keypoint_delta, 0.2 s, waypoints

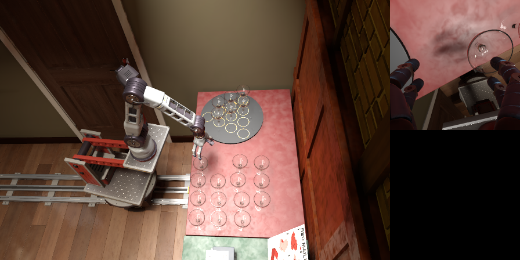R -177 1695 1013, 2 100 -1, -58 0 -82, 110, tips 18 -63 147, 18 63 147, -18 63 147, -18 -63 147. Base. Camera 1852, -11 82 56, 99 13 0

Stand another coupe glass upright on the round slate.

R490510465516499491478499511t500499500i500500500m500501500r500500500
